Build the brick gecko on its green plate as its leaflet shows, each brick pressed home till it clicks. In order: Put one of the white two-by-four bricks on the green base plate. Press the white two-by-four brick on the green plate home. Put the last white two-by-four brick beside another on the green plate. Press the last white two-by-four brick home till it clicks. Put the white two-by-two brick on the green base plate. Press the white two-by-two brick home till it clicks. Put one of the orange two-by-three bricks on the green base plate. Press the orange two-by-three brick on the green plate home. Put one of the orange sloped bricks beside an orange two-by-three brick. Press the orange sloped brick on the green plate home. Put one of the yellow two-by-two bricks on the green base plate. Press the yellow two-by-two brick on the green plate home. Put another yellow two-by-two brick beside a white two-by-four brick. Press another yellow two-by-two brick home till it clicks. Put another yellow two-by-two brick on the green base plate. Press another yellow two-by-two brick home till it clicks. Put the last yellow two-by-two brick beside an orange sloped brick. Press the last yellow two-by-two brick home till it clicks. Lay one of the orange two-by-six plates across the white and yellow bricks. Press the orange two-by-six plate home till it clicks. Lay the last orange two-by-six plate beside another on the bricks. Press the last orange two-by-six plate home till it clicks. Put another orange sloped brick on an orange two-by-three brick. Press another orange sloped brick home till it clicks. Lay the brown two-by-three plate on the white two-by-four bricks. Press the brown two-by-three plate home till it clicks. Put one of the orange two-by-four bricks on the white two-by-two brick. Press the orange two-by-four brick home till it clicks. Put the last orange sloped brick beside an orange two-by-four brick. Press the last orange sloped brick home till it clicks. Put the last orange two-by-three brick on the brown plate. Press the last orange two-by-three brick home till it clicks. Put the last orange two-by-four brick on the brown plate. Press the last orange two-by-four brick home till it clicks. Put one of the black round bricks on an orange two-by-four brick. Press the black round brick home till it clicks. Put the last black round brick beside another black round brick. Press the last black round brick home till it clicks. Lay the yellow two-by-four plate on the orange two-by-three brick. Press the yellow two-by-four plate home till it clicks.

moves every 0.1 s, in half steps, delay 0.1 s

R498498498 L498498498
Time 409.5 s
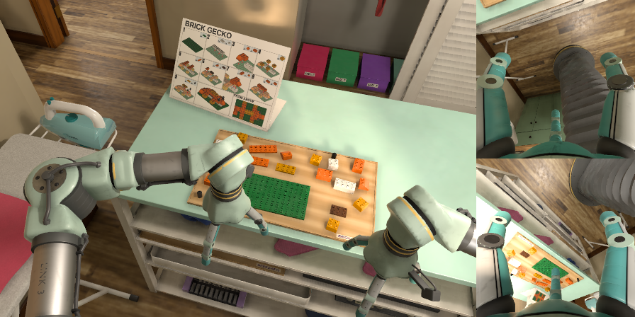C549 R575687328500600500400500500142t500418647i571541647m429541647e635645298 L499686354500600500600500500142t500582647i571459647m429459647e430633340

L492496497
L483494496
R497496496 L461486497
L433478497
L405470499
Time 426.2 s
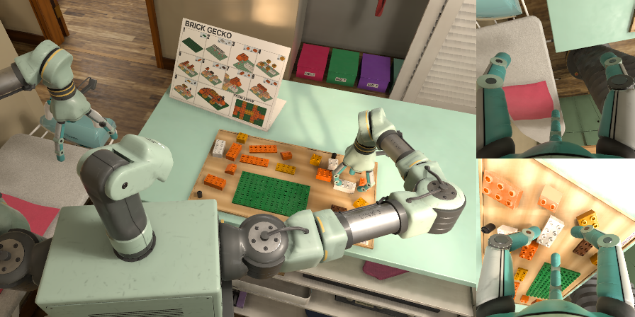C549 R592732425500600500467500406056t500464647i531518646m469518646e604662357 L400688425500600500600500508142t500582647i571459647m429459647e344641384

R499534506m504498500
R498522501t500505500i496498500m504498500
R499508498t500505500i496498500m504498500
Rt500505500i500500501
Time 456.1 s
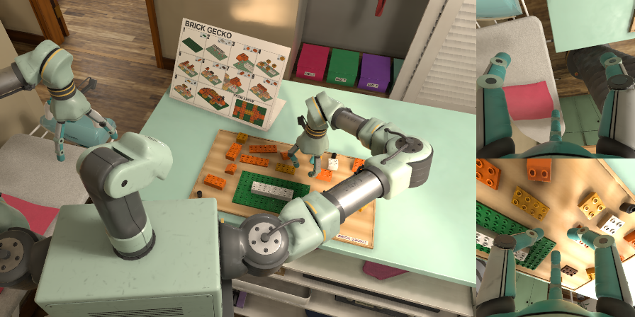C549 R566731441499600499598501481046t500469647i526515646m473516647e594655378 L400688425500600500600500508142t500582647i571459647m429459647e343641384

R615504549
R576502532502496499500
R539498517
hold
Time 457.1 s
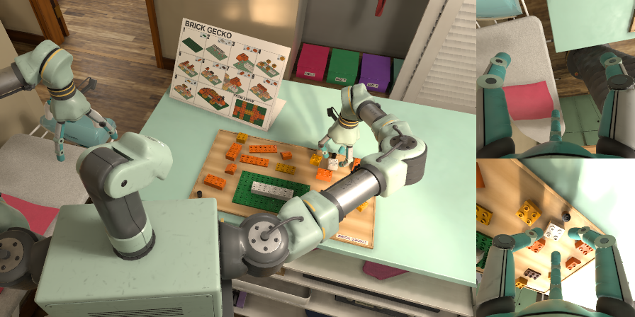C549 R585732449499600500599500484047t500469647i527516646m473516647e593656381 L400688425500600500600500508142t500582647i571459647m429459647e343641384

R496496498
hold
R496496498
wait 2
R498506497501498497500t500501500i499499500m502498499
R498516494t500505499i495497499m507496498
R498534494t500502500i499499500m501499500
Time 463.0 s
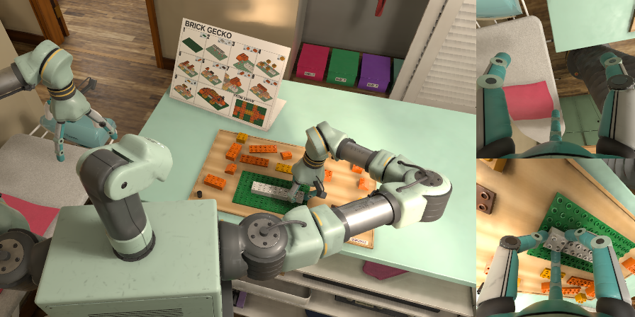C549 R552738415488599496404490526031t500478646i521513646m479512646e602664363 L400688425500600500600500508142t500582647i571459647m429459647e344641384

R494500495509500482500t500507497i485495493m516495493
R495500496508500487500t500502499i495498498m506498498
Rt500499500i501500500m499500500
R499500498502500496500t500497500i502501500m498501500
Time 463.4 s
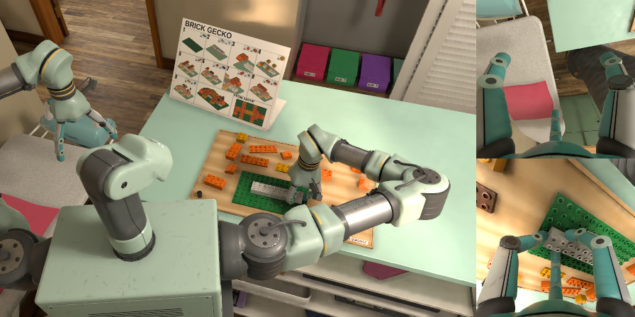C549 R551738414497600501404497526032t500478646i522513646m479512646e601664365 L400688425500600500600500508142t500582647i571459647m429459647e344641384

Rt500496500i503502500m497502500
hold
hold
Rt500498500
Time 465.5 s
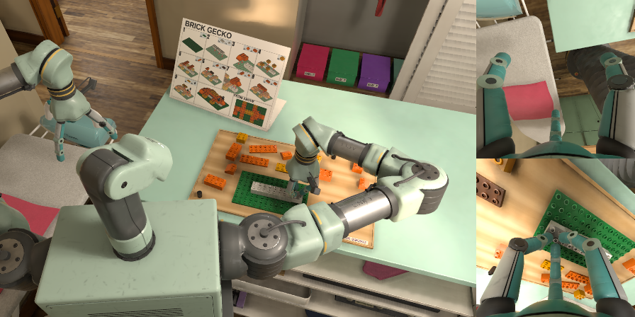C549 R550732415500600500403500526008t500488647i511507647m490506647e600662367 L400688425500600500600500508142t500582647i571459647m429459647e344641384

R498500497t500505500i495497500m505497500
R498506497t500505500i495497499m505497499
R497514495t500503498i495497497m505497497
R498520497t500505497i494496496m507496496
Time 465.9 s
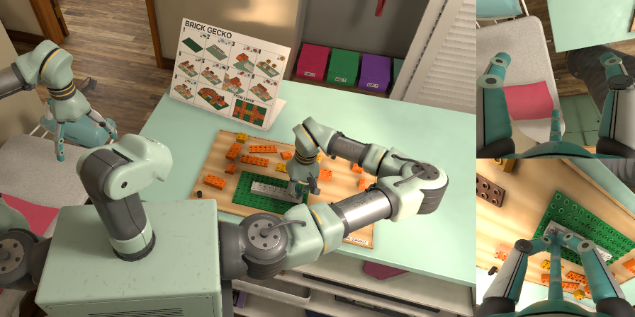C549 R550733415500600500403500526000t500492647i507504648m493504648e600663367 L400688425500600500600500508142t500582647i571459647m429459647e344641384

R498522497t500505498i494496497e497502509
R499524496t500510496i488493494m513493493e497502509
R499522496t500519490i477488484m523488484
Rt500527482i469483473m532483473
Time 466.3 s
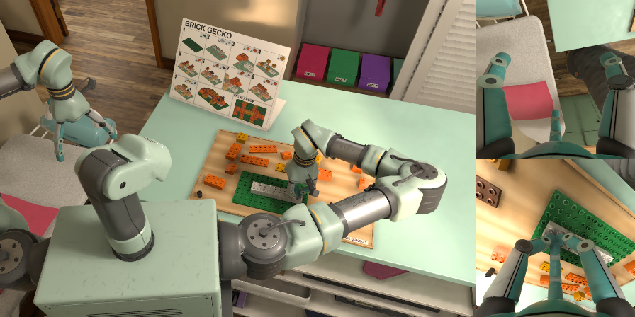C549 R550734415500600500403500526000t500492647i506503646m494502646e600662367 L399688425500600500600500508142t500582647i571459647m429459647e344641385

R502520496
Rt500526482
hold
hold
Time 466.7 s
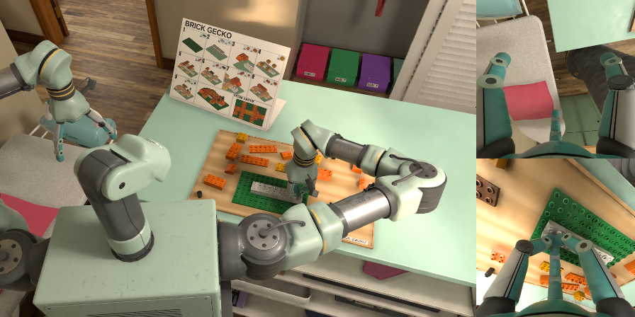C549 R549734415500600501403500526000t500493647i505502646m495501645e600662367 L399688425500600500600500508142t500582647i571459647m429459647e344641385

R503504493
R503492493t500523484i473486477m527486478
R503478493t500517489i480489485m521490486
R507468500t500510494i488493492m513494492
R527468518t500503498i497498498m505499498
R551478542500502500500t500502498i498498498m504500498
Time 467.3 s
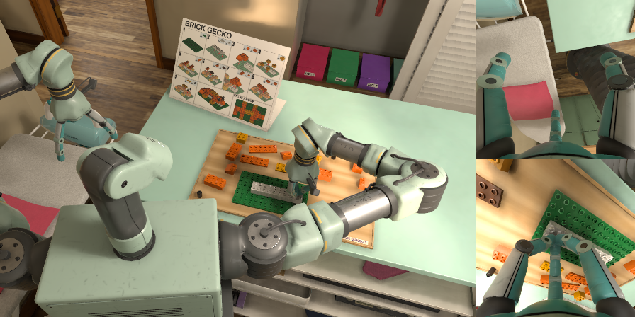C549 R550732415500600500403500526000t500492647i506502646m494502646e600661367 L400688425500600500600500508142t500582647i571459647m429459647e344641384

R585492570500504500500t500496499i504501499m498504499
R608502593t500485500i514507500m487510500
R618506600500504500500t500483499i520511500m480514500
R613506592500504500500t500481500i518511501m481511501
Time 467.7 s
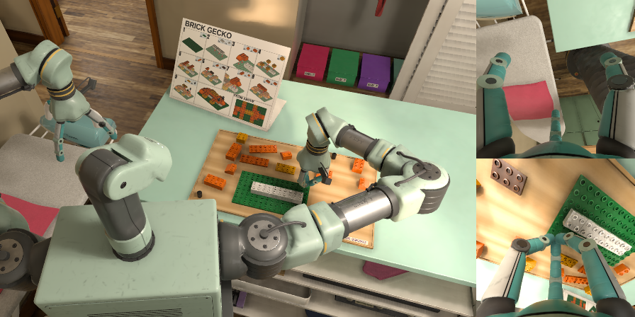C549 R563731426500600499404500528013t500484646i513506646m489508646e600661368 L400688425500600500600500508142t500582647i571459647m429459647e344641384

R584502568
R552500539t500494500i504503500m495502500e487494524
R523498518
hold
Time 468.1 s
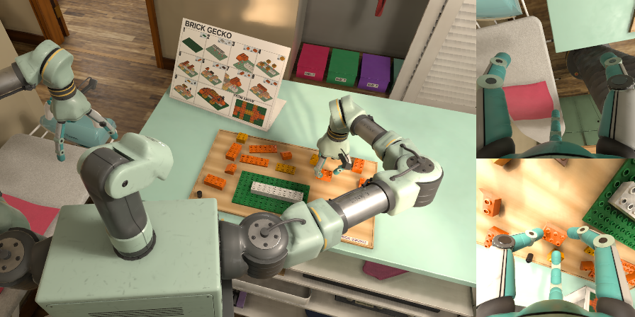C549 R576732437499600499404500529045t500469646i527514647m474516647e599661371 L400688425500600500600500508142t500582647i571459647m429459647e344641384

Rt500501500m500499500
hold
Ri499501500m501499500
R499496498
hold
R499504498502502499500
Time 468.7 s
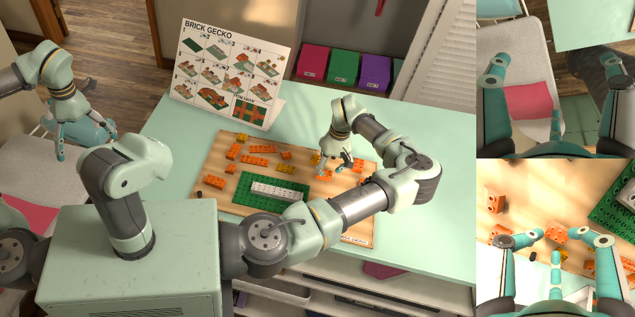C549 R577732438500600499404500529044t500470646i526515646m474515646e598661371 L400688425500600500600500508142t500582647i571459647m429459647e344641384

R500516500
R500534500
R499544498500502500500t500503500i497498500m503498500
R497540499t500510500i491495500m504497500
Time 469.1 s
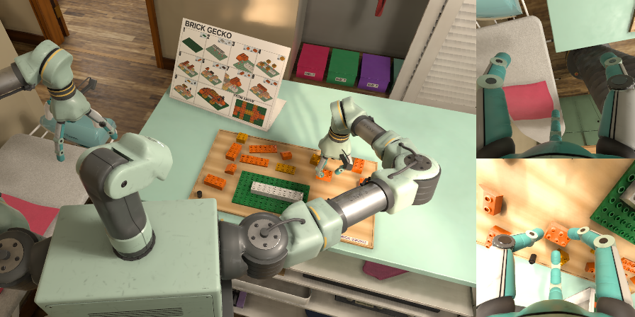C549 R577736438500600500405500530043t500471646i526515646m475515646e598662372 L400688425500600500600500508142t500582647i571459647m429459647e344641384

R496526498
Rt500504500i496497500m504498500
R498502497i497498498m505498498
Rt500504497i491495495m512495495
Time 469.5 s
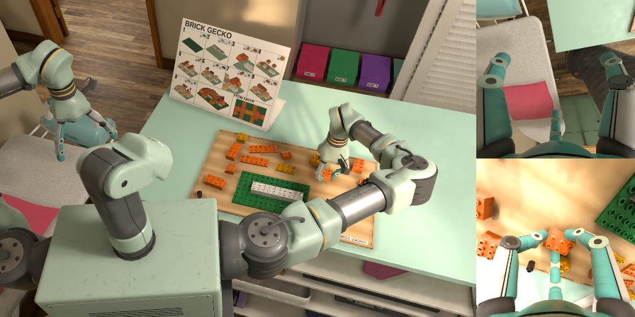C549 R577740438500600500405500530033t500477646i521512647m476513647e598663373 L400688425500600500600500508142t500582647i571459647m429459647e344641384

Rt500510495i485493492m517492492
Rt500507497i488496495m513494495
hold
R496494498500498500500
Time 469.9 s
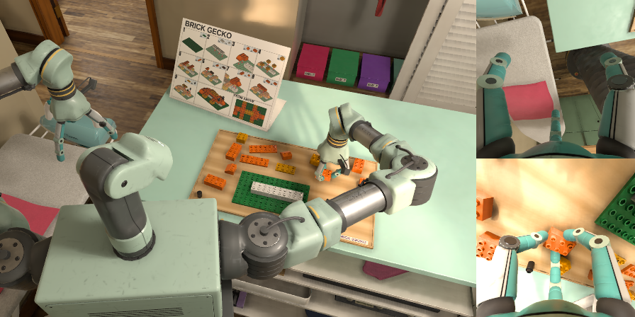C549 R577740438500600500405500530031t500478645i521510646m478512646e598663373 L400688425500600500600500508142t500582647i571459647m429459647e344641384

R491476497500490500500
R479454495500476500500i488497496
R455436492499442498500
R430432487497410499500
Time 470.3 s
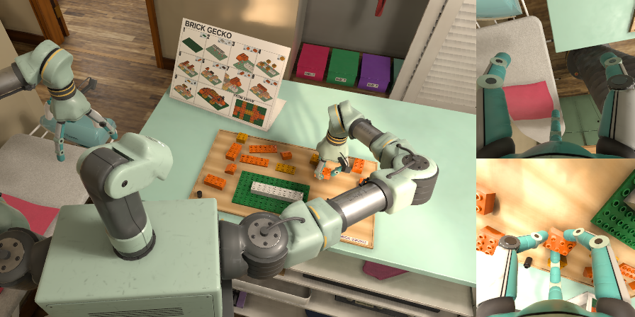C549 R575737438500600500403500524031t500478645i521511646m478512646e598663372 L400688425500600500600500508142t500582647i571459647m429459647e344641384

R406448485497380499500
R395468483496364501500e473472545
R390486482494356502500i487496495m514495495
R390492482494352502500t500507498i485495494m515494494
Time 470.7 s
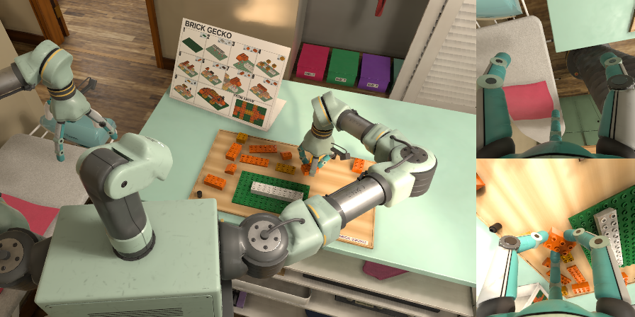C549 R562729436501600498407500463031t500478645i520511646m478512646e596659375 L400688425500600500600500508142t500582647i571459647m429459647e344641384

R390496482492352503500t500509497i484495493m517493493
R389496480492352503500t500509496i483494492m518492492
R387496481492352506500
R387496481492352506500
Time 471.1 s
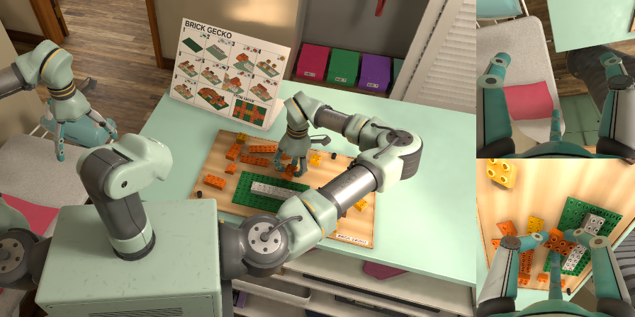C549 R542729433502600495471496404030t500479645i520511646m478512646e589655386 L400688425500600500600500508142t500582647i571459647m429459647e344641384

R387498481491352508500e437476571
R387498481491352508500t500508497
R387502481490352510500
R390506482491354511500
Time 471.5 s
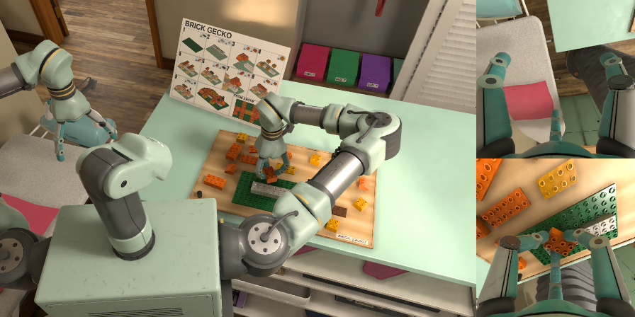C549 R527729431503600493539492408030t500479645i520511646m478512646e582652394 L400688425500600500600500508142t500582647i571459647m429459647e344641384

R398508483491364511500i483495493
R409508485492380510500
R435506487494412509500
R460502491496444505500m519493492
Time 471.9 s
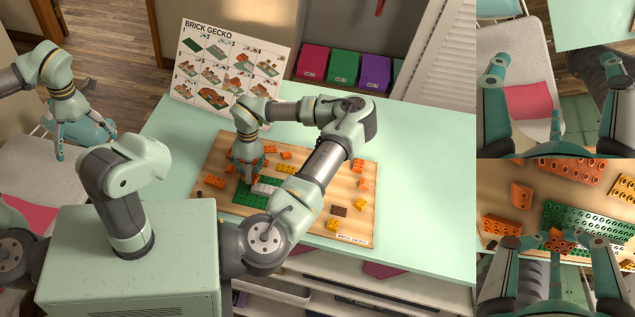C549 R512730428505599490590492457030t500479645i520512646m478512646e570650404 L400688425500600500600500508142t500582647i571459647m429459647e344641384

R481500494
hold
hold
hold
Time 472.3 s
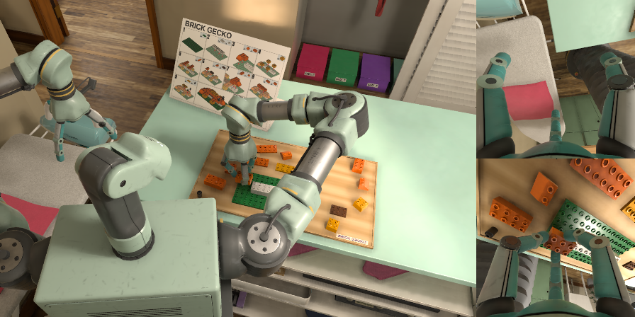C549 R508731428505599490596493474030t500479645i520512646m478512646e566649407 L400688425500600500600500508142t500582647i571459647m429459647e343641384

hold
Rt500507497i482495492m519493491
hold
R503498498
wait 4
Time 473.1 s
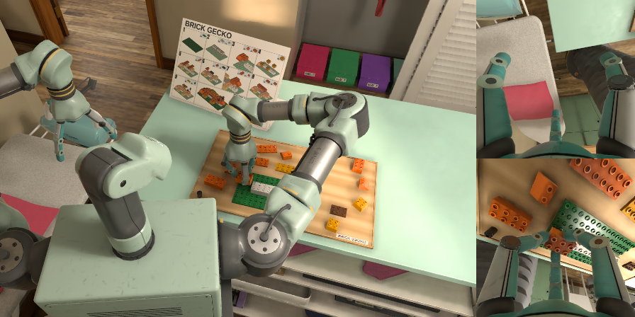C549 R508731428505599490596493474030t500479645i520512646m478512646e567649407 L400688425500600500600500508142t500582647i571459647m429459647e343641384

R499500498500498500500
R496504498499496498500
R498520497
R499532496
R501534494
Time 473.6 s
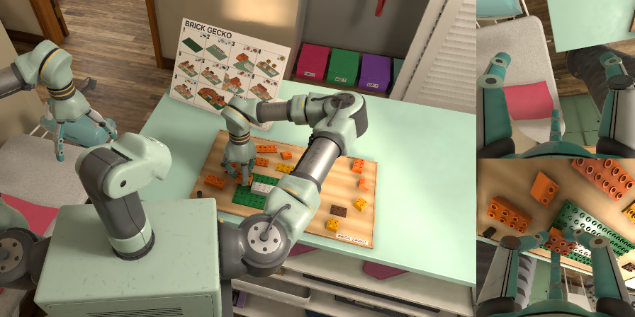C549 R508733427506599489597492475030t500479645i520512646m478512646e566651407 L400688425500600500600500508142t500582647i571459647m429459647e343641384

R499526496
R501516497
R501508497t500506498i481496492m519494492
R503502493
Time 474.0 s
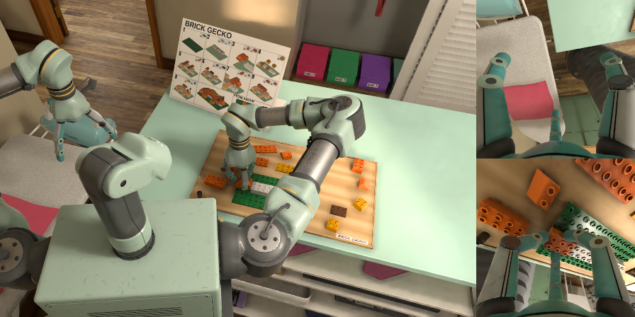C549 R508737427506599489597492476030t500479645i520512646m478512646e565653408 L400688425500600500600500508142t500582647i571459647m429459647e343641384

R505500489501500502500
R506500488505500504500t500504499i484497494m517496494
R505500489511500505500m517496493
R504500492516500506500m518495493
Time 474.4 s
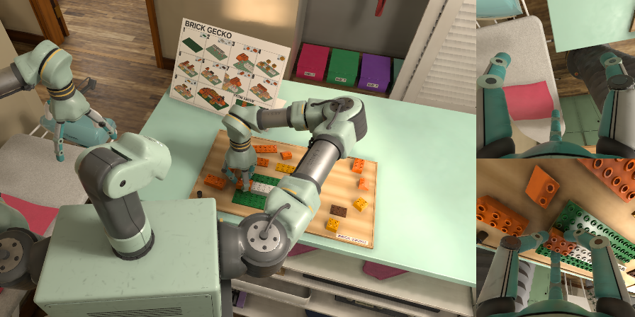C549 R509737426504600491597494475031t500479646i520512646m478513646e567653407 L399688425500600500600500508142t500582647i571459647m429459647e343641384

R503500493517500507500t500503498i487496495m515495494
Rt500501499i495499498m505498498
R501500497508500504500t500499500i501500500m499500500
Rt500498500i502502500m498501500
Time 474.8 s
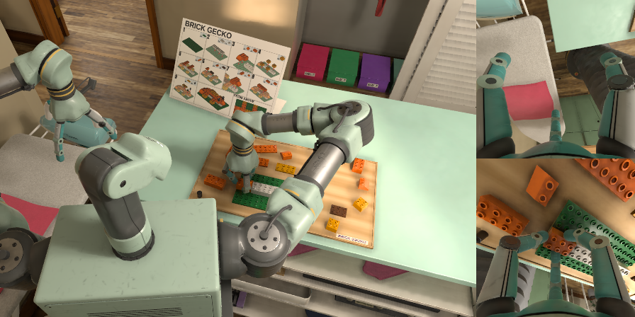C549 R509738426501600499597499475032t500478645i521512646m477513646e570654404 L400688425500600500600500508142t500582647i571459647m429459647e343641384

Rt500497500i502502500m497502500
Rt500496500i503503500m497503500
Rt500493501i504503500m495503500
Rt500494501i504502500m498502500
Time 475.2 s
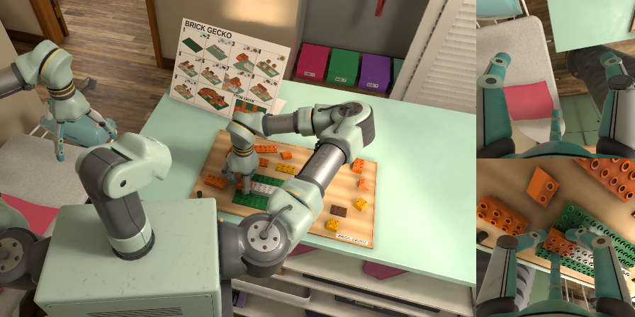C549 R509738426501600499597499475041t500474646i524515646m474515646e571654404 L400688425500600500600500508142t500582647i571459647m429459647e344641384

hold
Rt500498500m501500500
R501496497
R501490497t500499500
R501480497
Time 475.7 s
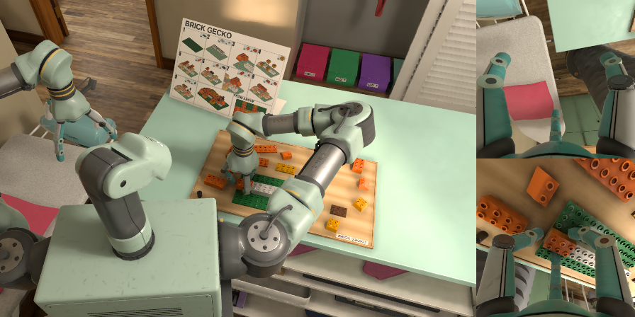C549 R509738426501600499597499475046t500469646i527516646m473516646e571654404 L400688425500600500600500508142t500582647i571459647m429459647e344641384

R505470497
R509462496501500502500t500503500i497498500m503498500
R511468495t500504500m504498500
R507478495t500504500i496498500m504498500
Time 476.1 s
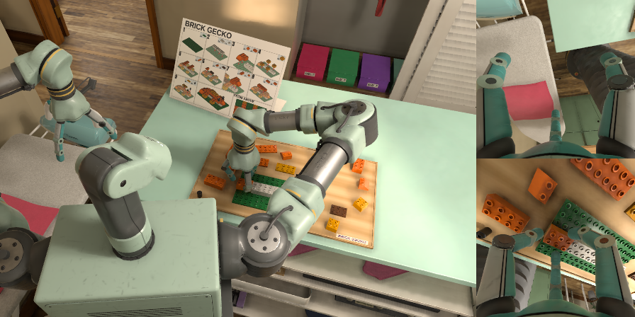C549 R510733426500600500597500475042t500471646i525515646m475515646e572652403 L400688425500600500600500508142t500582647i571459647m429459647e344641384

R503488498t500504500i496498500m504498500
Rt500504500i496498500m504498500
Rt500504500i496498500m504497500
Rt500504500i496498500m504497500
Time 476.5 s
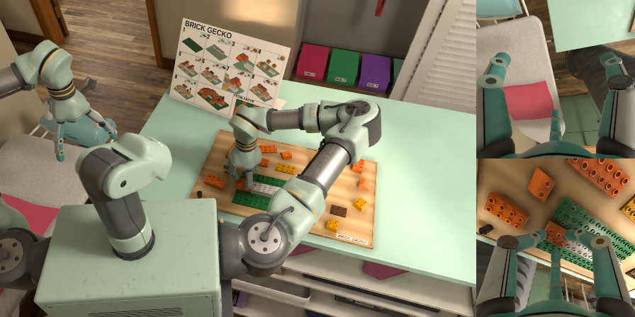C549 R510732426500600500597500475032t500476646i521512646m479512646e573651402 L400688425500600500600500508142t500582647i571459647m429459647e344641384

Rt500504500i496498500m504497500
Rt500504500i496497500m504498500
Rt500504500i496497500m504498500
Rt500504500i496497500m504498500
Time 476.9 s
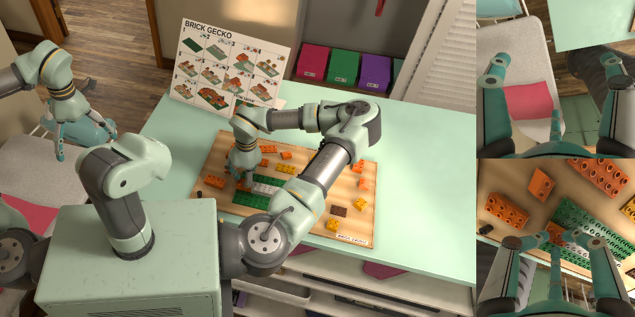C549 R510732426500600500597500475022t500481646i516510646m484510646e573651402 L400688425500600500600500508142t500582647i571459647m429459647e344641384

Rt500504500i496498500m504498500
Rt500504500i496498500m504498500
Rt500504500i496498500m504497500
Rt500504500i496498500m504497500
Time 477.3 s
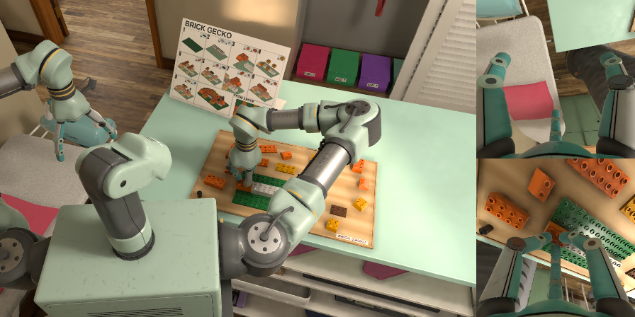C549 R510732426500600500597500475014t500485646i513508647m487508647e573651402 L400688425500600500600500508142t500582647i571459647m429459647e344641384

Rt500504500i496497500m504497500
Rt500504500i496497500m504498500
R501502497t500504500i496497500m505498500
R501508494t500504500i495498500m505498500
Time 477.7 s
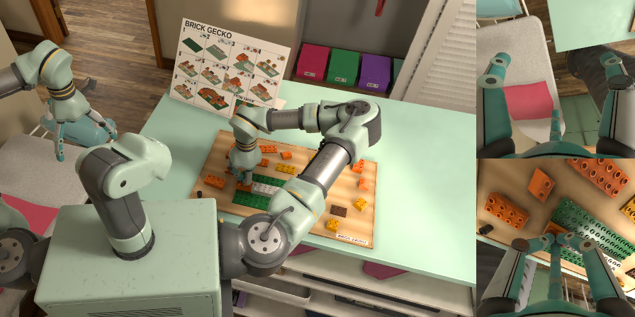C549 R510732426500600500597500475002t500490646i508504647m492504647e573651402 L400688425500600500600500508142t500582647i571459647m429459647e344641384

R501518494t500504500i496498500m504498500
R501524494t500505500
R502528496t500503498i494497497m506497497
R502532496t500504497i493496496m507496496
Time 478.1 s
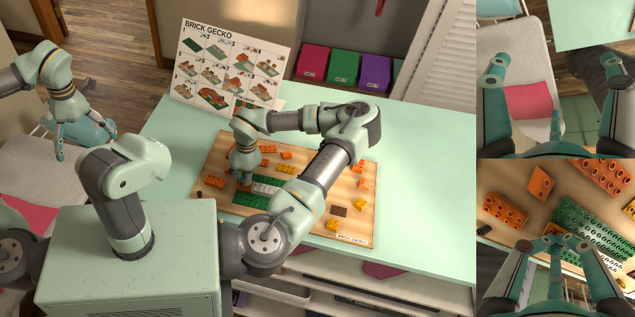C549 R510733425500600500597500475000t500492648i507504648m493504648e573652402 L400688425500600500600500508142t500582647i571459647m429459647e344641384

R502528499t500505497
R500528497t500505498m507496497
hold
hold
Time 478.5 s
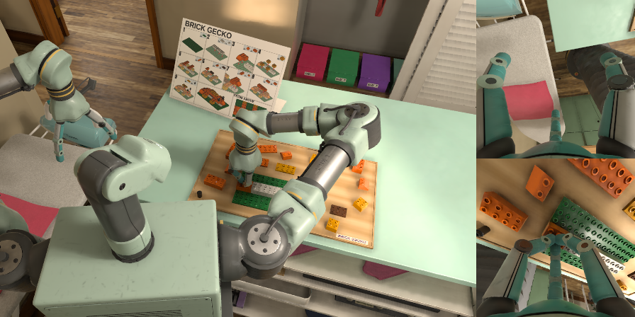C549 R510734425500600501597500475000t500492647i506503646m494503646e573653402 L400688425500600500600500508142t500582647i571459647m429459647e344641385

R500512497i494497498m506496498e493500505
R500496497
R500480497t500504498
R498468501i495497497m505496497
R487468516500504500500
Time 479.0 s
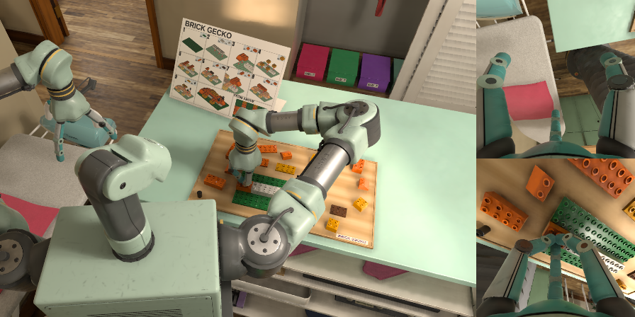C549 R510733426500600500597500475000t500492647i507503647m494503647e573650402 L399688426500600500600500508142t500582647i571459647m429459647e344641384

R470476538500508500500t500504498i495497497m505497497
R448494573500514500500t500497499i501501499m499501499
R431508597500518500500t500485500i513508500m486508500
R435510592500516500500t500481500i521512500m479512500
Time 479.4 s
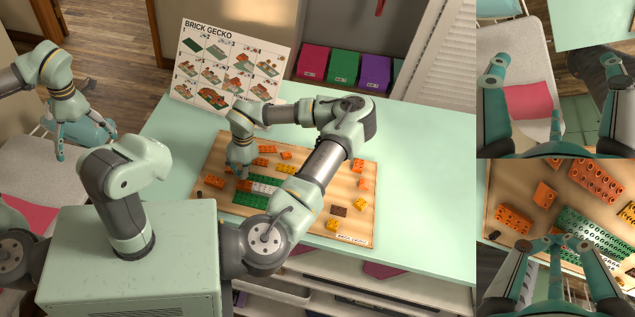C549 R506730432500600500596500471001t500490647i507503647m493504647e565650408 L400688425500600500600500508142t500582647i571459647m429459647e344641384

R449506570502512499500t500480500m480512500
R471500539
R487498516503504501500
Ri502502500m498501500
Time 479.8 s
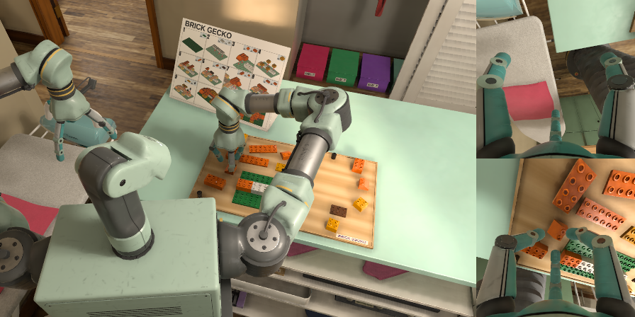C549 R498732444501600499594499465045t500469647i527515647m473515647e557651412 L399688426500600500600500508142t500582647i571459647m429459647e343641384

Ri500501500
Rm501500500
hold
hold
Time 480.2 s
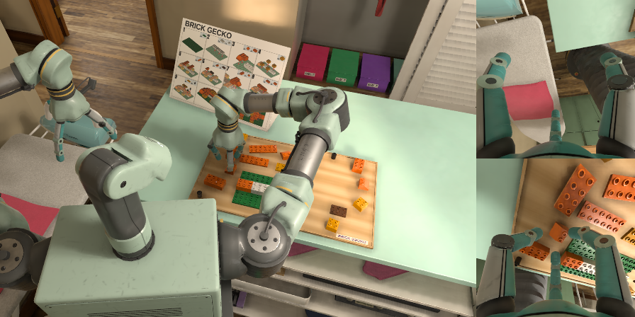C549 R497732444500600500593500464048t500468646i527516647m472516647e557651412 L400688425500600500600500508142t500582647i571459647m429459647e344641384

R501506497500496500500
R501516494500494500500
R502534496
R501544497500496500500t500504500i495497500m504498500
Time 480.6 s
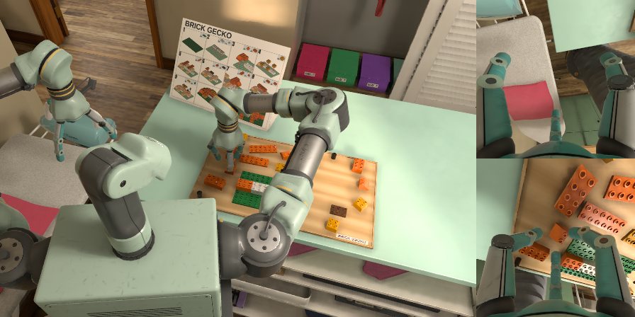C549 R497733444500600500594500466047t500468646i527516647m473516647e557652413 L399688425500600500600500508142t500582647i571459647m429459647e344641384

R501540497t500505500m504497500
R501526497i495497500m504497500
Rt500505500i495497499m504497500
Rt500505500i495497499m505497500
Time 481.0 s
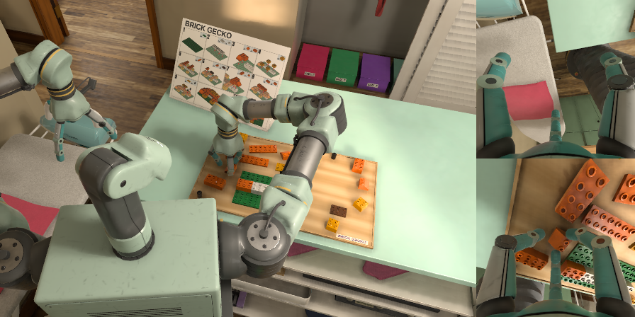C549 R497739444500600500594500467038t500473646i523513647m476513647e556656413 L400688425500600500600500508142t500582647i571459647m429459647e344641384

Ri499500500m501500500
Rt500505500
Rt500505500
hold
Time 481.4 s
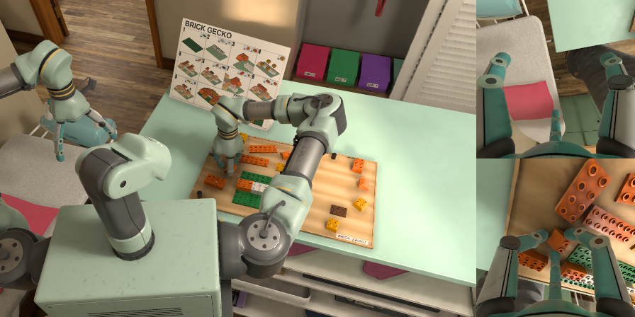C549 R497739444500600500594500467033t500479646i523512647m477512647e556656413 L400688425500600500600500508142t500582647i571459647m429459647e343641384

Rt500505500
Rt500505500
hold
Rt500505500
